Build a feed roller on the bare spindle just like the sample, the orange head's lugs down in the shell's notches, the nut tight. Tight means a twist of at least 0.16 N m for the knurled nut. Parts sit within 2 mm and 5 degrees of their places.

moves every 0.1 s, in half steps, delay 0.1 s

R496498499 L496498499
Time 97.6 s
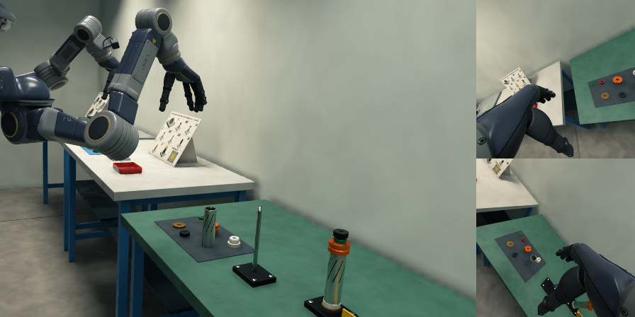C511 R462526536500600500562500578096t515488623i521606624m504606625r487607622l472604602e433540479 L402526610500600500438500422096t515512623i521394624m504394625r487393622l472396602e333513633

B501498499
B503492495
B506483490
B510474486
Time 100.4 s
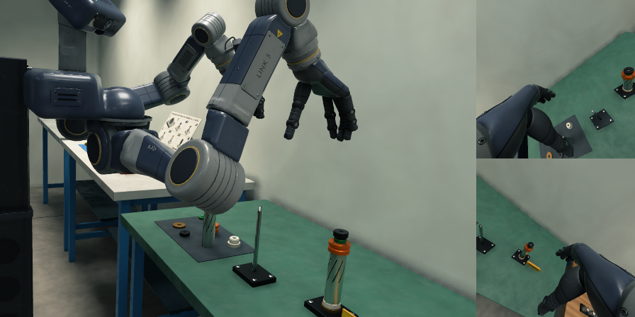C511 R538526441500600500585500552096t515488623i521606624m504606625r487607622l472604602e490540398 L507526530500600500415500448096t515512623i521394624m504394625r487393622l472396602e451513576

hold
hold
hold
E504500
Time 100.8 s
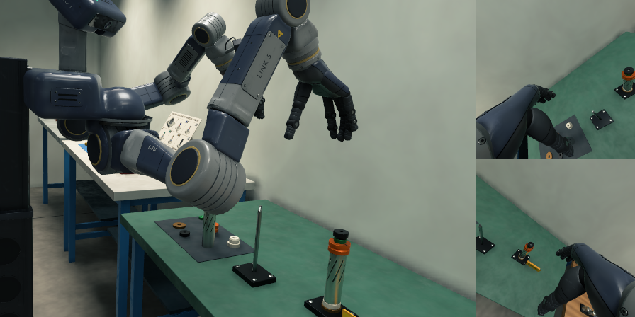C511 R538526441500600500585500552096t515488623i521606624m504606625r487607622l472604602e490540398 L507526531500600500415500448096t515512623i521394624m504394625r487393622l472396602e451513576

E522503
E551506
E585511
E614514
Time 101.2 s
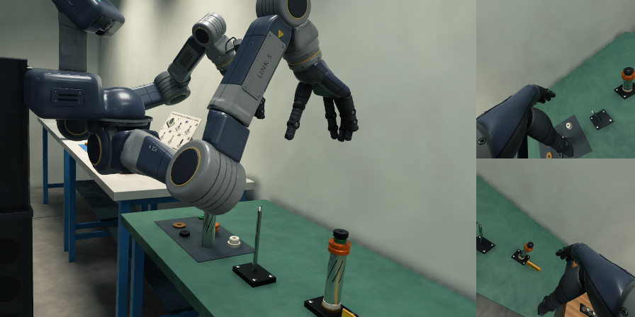C511 R538526441500600500585500552096t515488623i521606624m504606625r487607622l472604602e490540398 L507526530500600500415500448096t515512623i521394624m504394625r487393622l472396602e451513576

E633516
E637517
E626515
E601512
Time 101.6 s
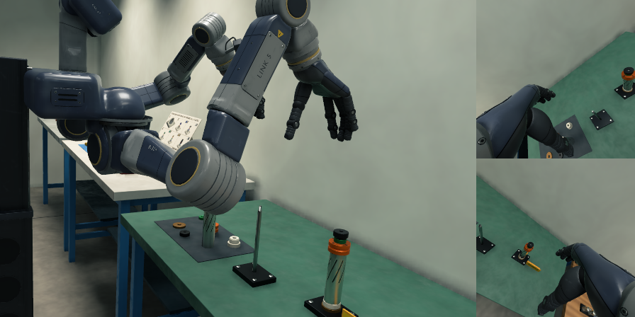C511 R538526441500600500585500552096t515488623i521606624m504606625r487607622l472604602e490540398 L507526530500600500415500448096t515512623i521394624m504394625r487393622l472396602e451513576

E566508
hold
hold
hold
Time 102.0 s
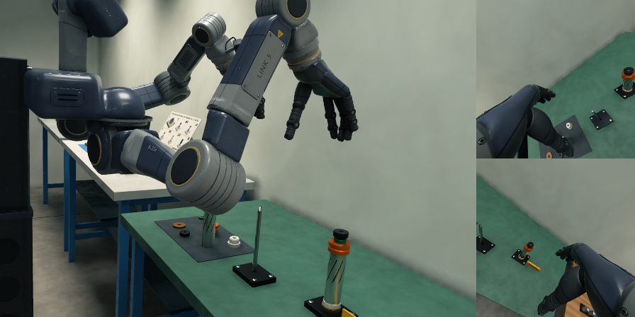C511 R538526441500600500585500552096t515488623i521606624m504606625r487607622l472604602e490540398 L507526530500600500415500448096t515512623i521394624m504394625r487393622l472396602e451513576

hold
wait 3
Lm500503500
Li498500500m500520498r500513502l500503502
Li496500500m500547483r501546492l502524507
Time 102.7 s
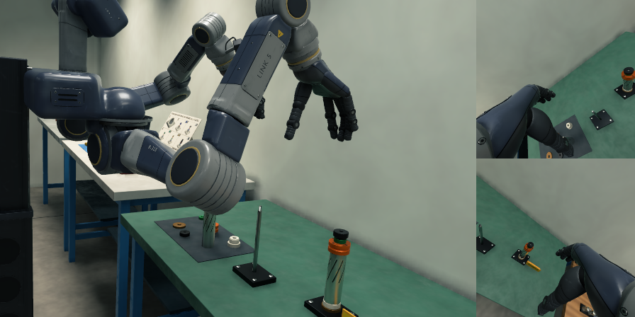C511 R538526441500600500585500552096t515488623i521606624m504606625r487607622l472604602e490540398 L507526530500600500415500448096t515512623i521394624m504396625r487394622l472396602e451513576

Li495500500m502555459r502561468l506556494
Lm502538454r502549450l507560465
Li498500500m502515468r502521458l504537454
Ll501508467
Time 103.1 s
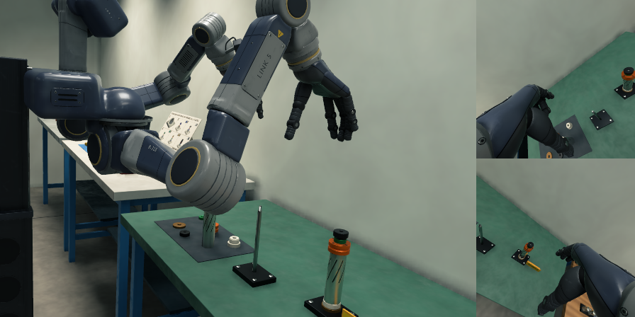C511 R538526441500600500585500552096t515488623i521606624m504606625r487607622l472604602e490540398 L507526530500600500415500448072t515512623i516396624m506455581r490460582l478460584e451513576

Ll500499486
Lt500499500i499500500m500500499r500499495l501499495
L491510511499498498500i500501500
L483524523497498497500t500498501
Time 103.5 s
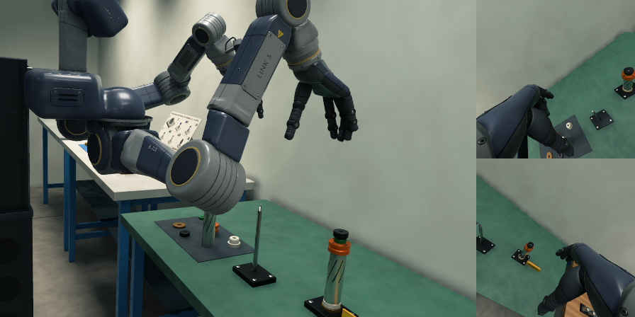C511 R538526441500600500585500552096t515488623i521606624m504606625r487607622l472604602e490540398 L507526531500600500415500448071t515511623i515395624m506457575r490460568l479461561e451513576

L475544541496496495500i500502501e475522559
L465564557492494494500t500496501i500503501e455524582
L459574565492492494500t500497501e442526588
L456576565492492494500t500496501i500504501e434524582
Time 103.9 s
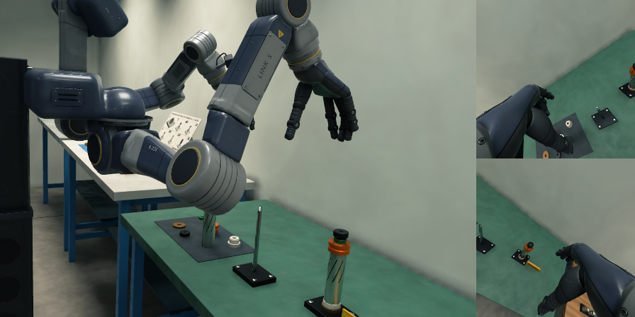C511 R538526441500600500585500552096t515488623i521606624m504606625r487607622l472604602e490540398 L502538540504600496417501445066t515508624i515398625m506457574r490460567l479461560e445518589

L459576562492492494500t500495501i500505501r500500499l500500499e428530579
L459576562492494494500t500499500i500502500e422530571
L459576562492494494500t500499500i500503500e421542564
L457576564492492494500t500490502i500511502m500500498r500500498l500500499e423554554
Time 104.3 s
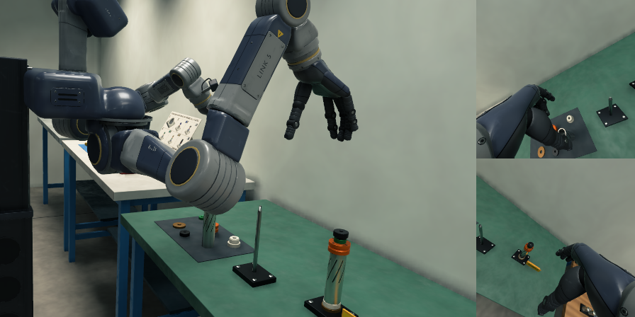C511 R538526441500600500585500552096t515488623i521606624m504606625r487607622l472604602e490540398 L494555554509599491420502440061t515505625i515402626m506457574r490460566l479461559e430524606

L459576565492492494500t500497500i500503500m500499500r500500501l500500501e419568550
L459576565492492494500i500502499m500500501r500500501l500500501e412574542
L459578565493492492500m500500501e403570535
L459578562493492492500t500500499i500501499e394568524
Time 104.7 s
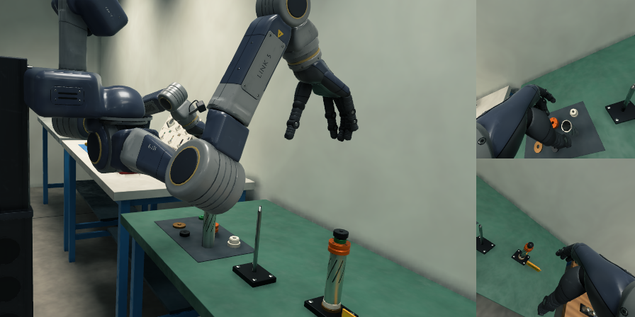C511 R538526441500600500585500552096t515488623i521606624m504606625r487607622l472604602e490540398 L485572568515598485424502435054t515501625i515408626m506456575r490460566l479461560e411538617

L459574562492494494500t500498499i500502500
L459574562492494494500t500497500i500503499
L460578564493492492500t500496499i500503497
L460578564492492491500t500495496i500503495e388564473
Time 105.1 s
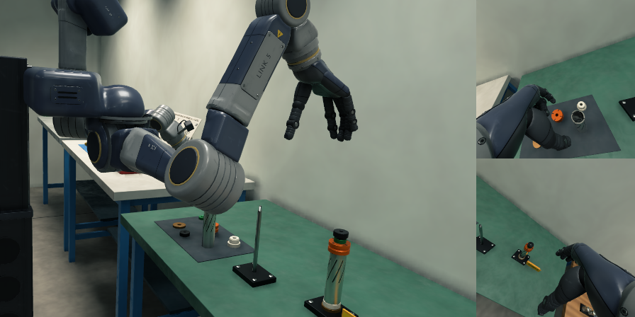C511 R538526441500600500585500552096t515488623i521606624m504606625r487607622l472604602e490540397 L477589581521596480427502432051t516499624i515411625m506456575r490460566l478461560e387554620

L459578562492492491500t500495495i500503495e393554463
L459576562493492492500t500495498i500503500e401548457
L460574564492492494500t499501501i499500500e413540452
L460576564492492494500t500498497i500503493e425532451
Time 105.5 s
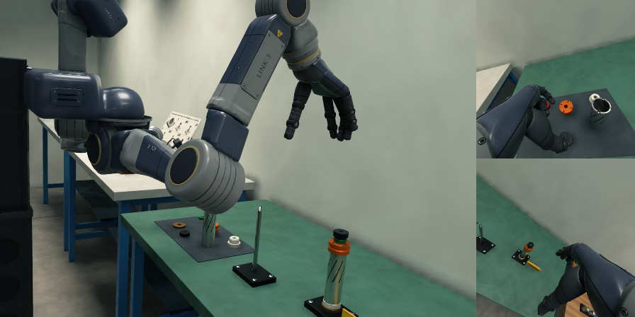C511 R538525441500600500585500552096t515488623i521606624m504606625r487607622l472604602e490540398 L470606595528593476431502427042t516493621i515415621m506456575r490460566l478461560e364566612

L459578562493492492500t500496491i500503492e437526452
L462580560492492491500i500503492e448522455
L468582555492492494500t499496492i500502495e464520465
L473584548493494495500t500498500i500503499e482518476
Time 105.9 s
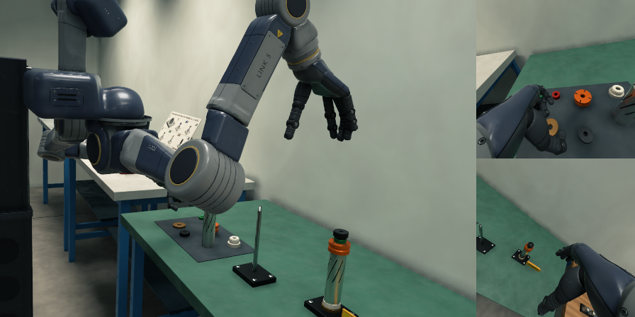C511 R538525441500600500585500552096t515488623i521606624m504606625r487607622l472604602e490540398 L462623608534590472436501423036t515489613i515419612m506456575r490460566l478461560e349572602

L482568531496496495500t500500499i500501499e492516485
L492546512t500498500i500502500e503516492
L498524501t500494498i501505498m500500497r500499498l500500498e505512496
Lt500491498i501508498r500500497l501500497
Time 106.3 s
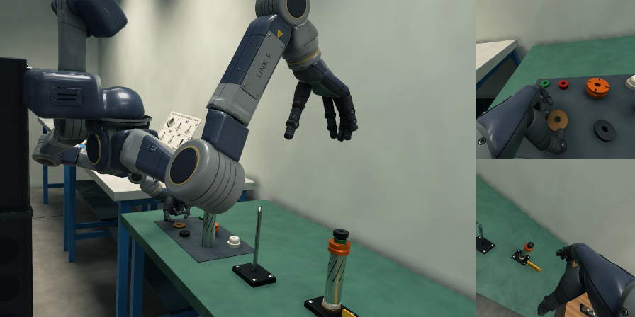C511 R538526441500600500585500552096t515488623i521606624m504606625r487607622l472604602e490540398 L459636614537588470437500422033t515486611i515421610m506456574r490460566l478461560e347576598

Lt500502499i500498500m500500499r500500499l501500499
Lt500504498m500500502r500500501l500500501
Lr500500502l500500502
hold
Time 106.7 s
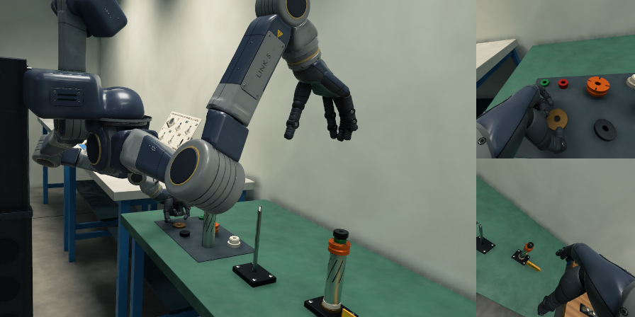C511 R538526441500600500585500552096t515488623i521606624m504606625r487607622l472604602e490540398 L459637614537588470437500422032t515485609i516421610m506456573r490460565l479461559e347577598

hold
L497498500
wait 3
L499502498
L500506497
L502508499
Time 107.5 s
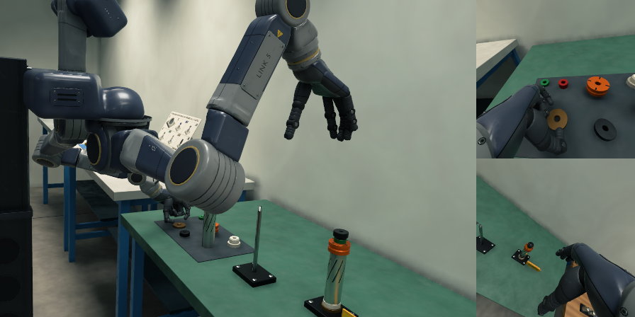C511 R538526441500600500585500552096t515488623i521606624m504606625r487607622l472604602e490540398 L459637614537588470437500422033t515486608i516421610m506456574r490460566l479461559e347577598

L502508499
L500508497
L500510497
L499510498
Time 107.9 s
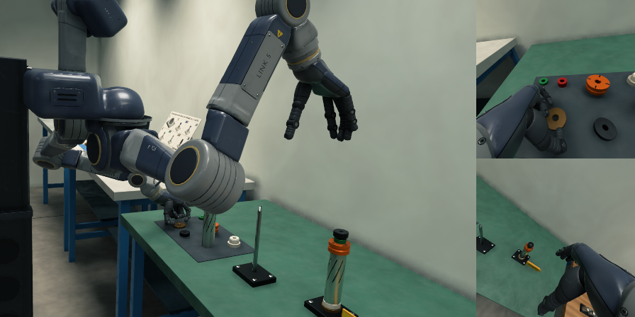C511 R538526441500600500585500552096t515488623i521606624m504606625r487607622l472604602e490540398 L460639613537588470437500422033t515486608i516421610m506456574r490460566l479461559e348578598

L499510498
L497510500
L498510501
L500510500
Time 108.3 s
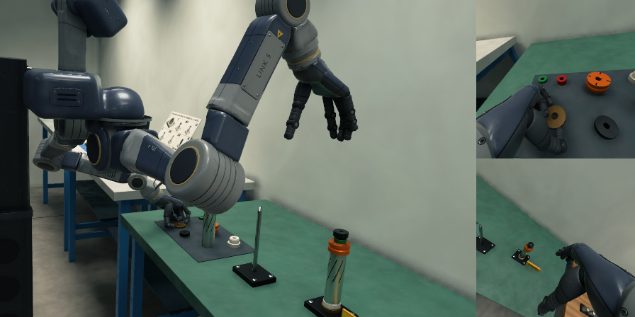C511 R538526441500600500585500552096t515488623i521606624m504606625r487607622l472604602e490540398 L460641613537588470437500422033t515486608i516421610m506456574r490460566l479461559e348580597

L499512498
L497500500
Li499499500
L500500500i499499500
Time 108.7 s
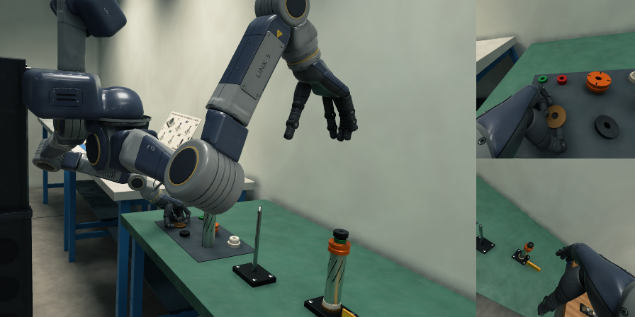C511 R538526441500600500585500552096t515488623i521606624m504606625r487607622l472604602e490540398 L460641613537588471437500422033t516486608i516421610m506456574r490460566l479461559e348580597

hold
Lt500500501
hold
L499500498t501496498i501504498
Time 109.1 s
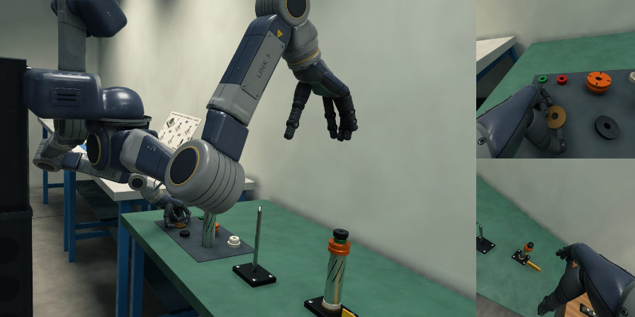C511 R538526441500600500585500552096t515488623i521606624m504606625r487607622l472604602e490540398 L460641613537588470437500422033t515486609i515420609m506456574r490460566l479461559e348580597

Lt501495498i501505498
L499502498
Lt499502501i500503500
L497502500t500491498i501508498m500500499r500500499l500500499
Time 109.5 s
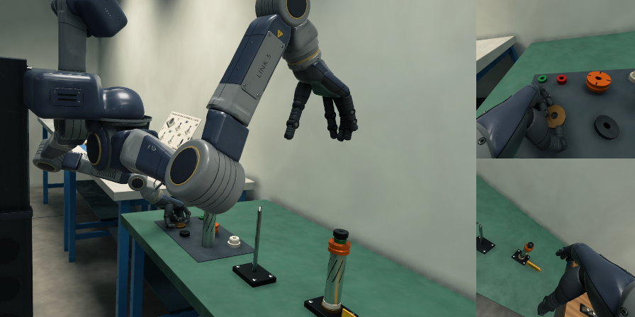C511 R538526441500600500585500552096t515488623i521606624m504606625r487607622l472604602e490540398 L460642613537588470437500422028t516483607i516424608m506456574r490460566l479461559e348580597

Lt501482495i502516494m500500497r500500497l500500497
L499504498t502476492i504520491l501500497
L500506500t502478493m500500497r500500497
L498504501t502478492i504521491m500500497r500500497l501499498
Lm500500497l501500498
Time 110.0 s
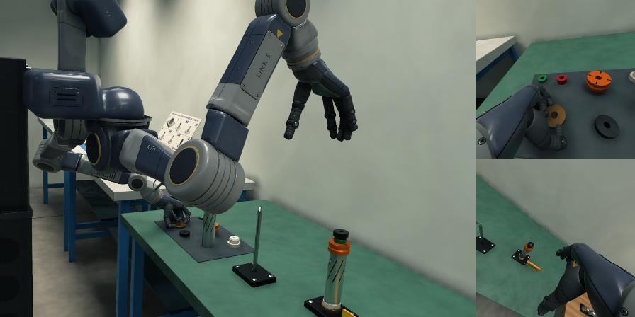C511 R538525441500600500585500552096t515488623i521606624m504606625r487607622l472604602e490540398 L460642613537588471438500422026t517481607i517425607m506456571r490460563l479461557e348580596

Lm500500497r500500497l500500498
Lm500500497r500500497l500500498
L500502500
Lm500500497r500499498l500499498
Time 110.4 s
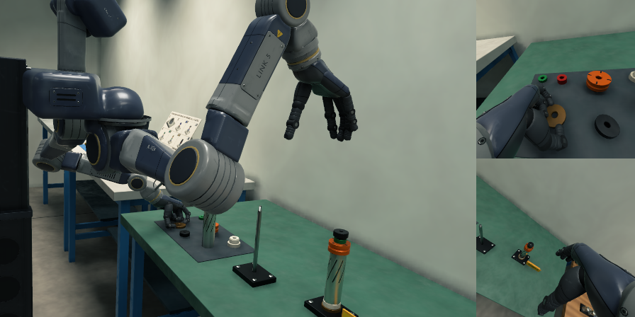C511 R538526441500600500585500552096t515488623i521606624m504606625r487607622l472604602e491540398 L460642613537588470437500422026t518481607i517425607m506456567r490460560l479460554e348580597

hold
hold
L502488499m500499498r500499498l500499499
L502466499
L506434492t500480493i502520492l500499499
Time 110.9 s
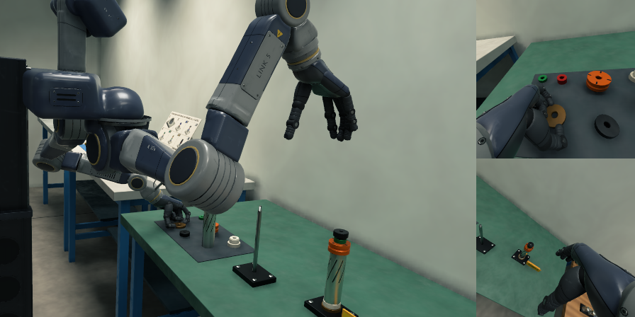C511 R538526441500600500585500552096t515488623i521606624m504606625r487607622l472604602e491540398 L460641613537588470437500422026t517481608i517425608m506456564r490459557l478459552e348580597

L511410482t500485494i502516494m500499499r499499499l500499499
L522404465500502500500t500486495i502515495e514480522
L534412451500504500500t501484494i503517493r499498499e529484530
L545426439500506500500t501482493i503519492e547496533
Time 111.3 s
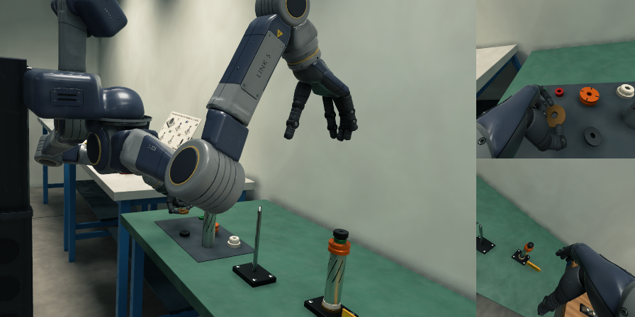C511 R538525441500600500585500552096t515488623i521606624m504606625r487607622l472604602e490540398 L463624609537588470437500422026t517480607i517424608m506454562r490458556l478458551e349576600

L553438430500506500500t501479492i503521491r500499500e563506535
L556450422500506500500e578510535
L556456419500506500500m500501501e590510533
L556458419500506500500e600506529
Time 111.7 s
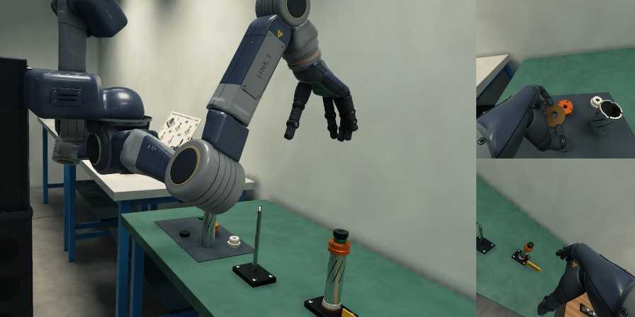C511 R538526441500600500585500552096t515488623i521606624m504606625r487607622l472604602e490540398 L474611594535588469434500425026t516480607i516424608m506454562r490457556l478458550e362576607

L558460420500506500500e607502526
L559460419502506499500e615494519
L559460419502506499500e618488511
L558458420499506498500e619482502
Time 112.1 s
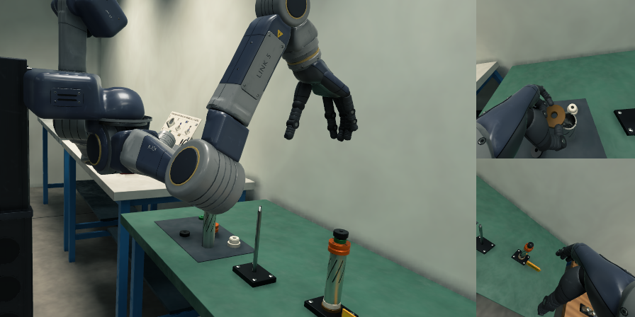C511 R538526441500600500585500552096t515488623i521606624m504606625r487607622l472604602e490540398 L487602577534588468431500428026t516480607i516425608m506455563r490457556l478458550e385576612

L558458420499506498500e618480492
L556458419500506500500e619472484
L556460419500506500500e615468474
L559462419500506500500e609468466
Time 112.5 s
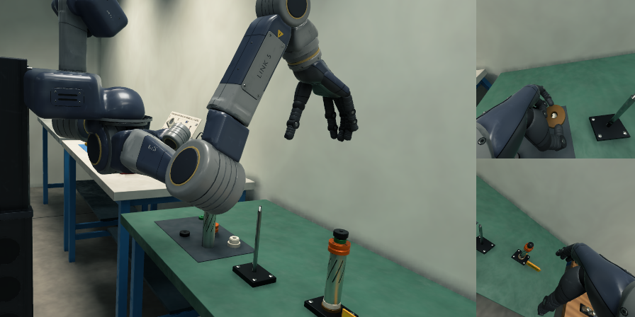C511 R538526441500600500585500552096t515488623i521606624m504606625r487607622l472604602e490540398 L500593559532588466428500431026t516480607i516425608m506455563r490457556l478458550e411572611

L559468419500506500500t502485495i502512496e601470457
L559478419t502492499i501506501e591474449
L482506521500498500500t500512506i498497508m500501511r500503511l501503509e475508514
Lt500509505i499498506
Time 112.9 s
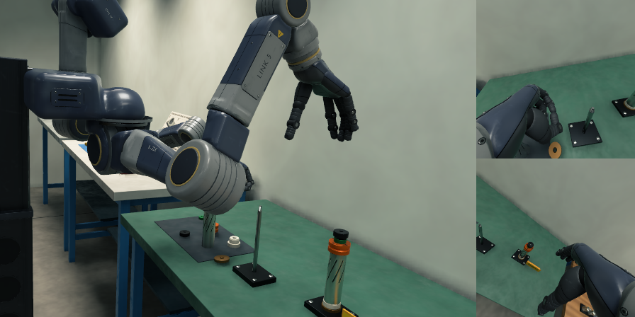C511 R538526441500600500585500552096t515488623i521606624m504606625r487607622l472604602e490540398 L513586541530589465425499434000t518458601i520446601m506455563r490457556l478458550e433565602

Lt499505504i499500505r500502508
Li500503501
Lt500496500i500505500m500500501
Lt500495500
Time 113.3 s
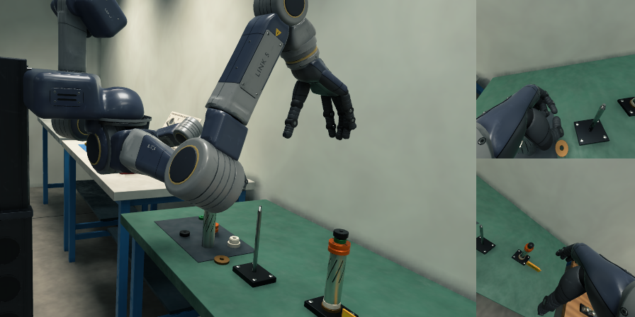C511 R537525441500600500585500552096t515488623i521606624m504606625r487607622l472604602e490540398 L508588548531588465426499433000t517465606i519445608m506457573r490460566l479461559e425567606

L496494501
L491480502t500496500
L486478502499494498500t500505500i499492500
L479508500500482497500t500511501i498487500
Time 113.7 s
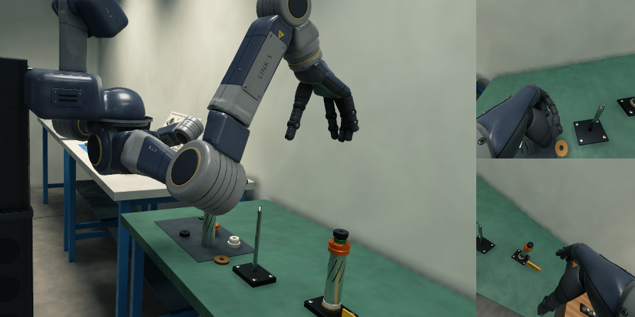C511 R538526441500600500585500552096t515488623i521606624m504606625r487607622l472604602e490540398 L508586548531589465426499433000t517461607i519448608m506457574r490460566l479461559e426566606

L473544497502472499500t500504500i499494500
L469572495500466500500t500508500i499491500e506536479
L472588495500466500500t500505499e502544477
L478598496500474500500t499512500i498487500e493548477
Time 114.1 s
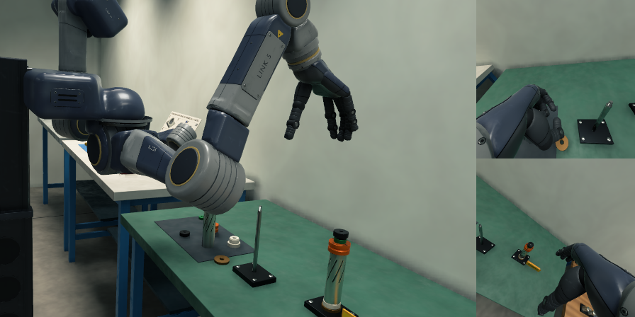C511 R538526441500600500585500552096t515488623i521606624m504606625r487607622l472604602e490540398 L503594548537588472440500420006t517468607i518438608m506457574r490460566l479461559e427571604

L485602498500482500500t498513502i498486502e486548481
L490602498e478542484
L496600498t499507502e477538489
L499598498e480534486
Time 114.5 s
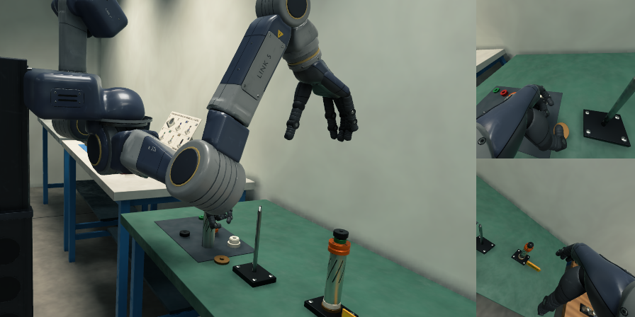C511 R538526441500600500585500552096t515488623i521606624m504606625r487607622l472604602e490540398 L500616547541588477452500412029t516483608i516421610m506457574r490460566l479461559e424581599

L502590499t500502500e485528486
L502564499e492518488
L499538498
L497516500
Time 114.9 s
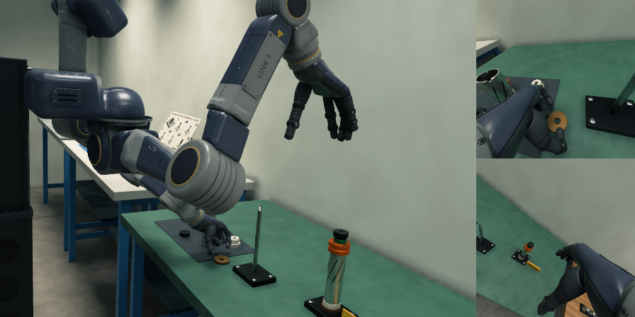C511 R538526441500600500585500552096t515488623i521606624m504606625r487607622l472604602e490540398 L501635547541588477452500412033t516486609i515420610m506457574r490460566l479461559e420587597

hold
hold
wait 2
L497500500
L500504500
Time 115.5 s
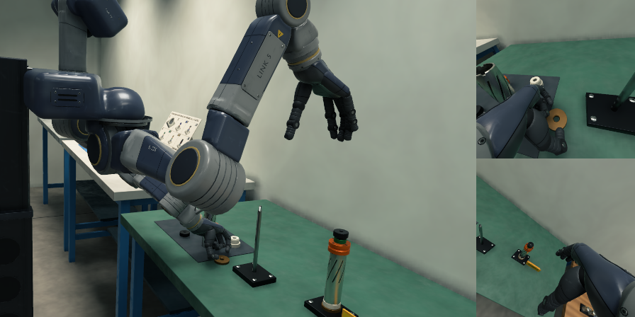C511 R538526441500600500585500552096t515488623i521606624m504606625r487607622l472604602e490540398 L501637547541588477452500412033t516486609i515420610m506457574r490460566l479461559e420588596

L500508500
L500508500
L500508500
L500508500
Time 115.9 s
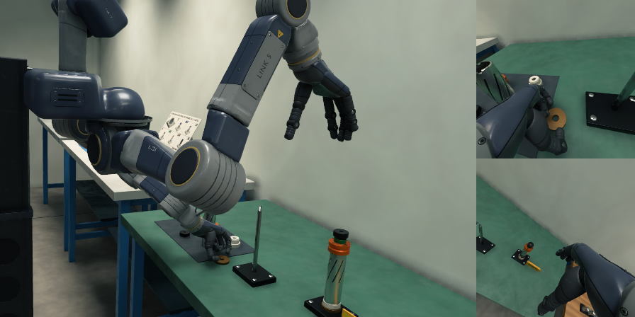C511 R538526441500600500585500552096t515488623i521606624m504606625r487607622l472604602e490540398 L502639546541588477452500412033t516486609i515420610m506457574r490460566l479461559e420589596

L499508498
L497508500
L497508500
L498510501
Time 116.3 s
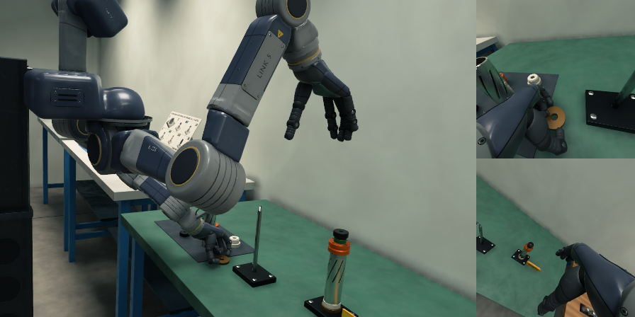C511 R538526441500600500585500552096t515488623i521606624m504606625r487607622l472604602e490540398 L502641546541588477452500412033t516486609i515420610m506457574r490460566l479461559e420589595

L498510501
L498510501
L497498500
hold
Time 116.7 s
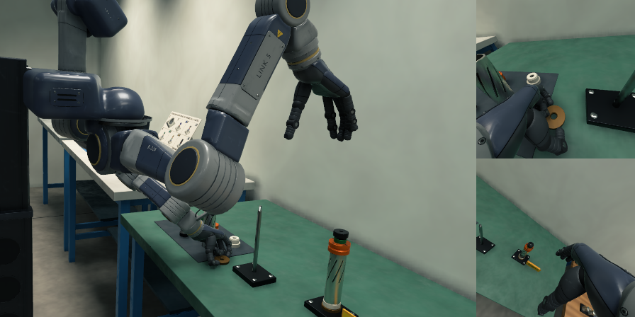C511 R538525441500600500585500552096t515488623i521606624m504606625r487607622l472604602e490540398 L502642546541588477452500412033t516486608i516421609m506457574r490460566l479461559e419590595

hold
hold
hold
hold
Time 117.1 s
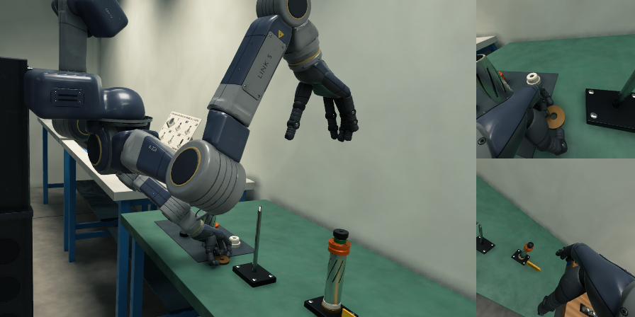C511 R538526441500600500585500552096t515488623i521606624m504606625r487607622l472604602e490540398 L502642546541588477452500412033t516486609i516420610m506457574r490460566l479461559e419590595

L497500503t501495498i501505498
hold
hold
Lt499499500i500503499
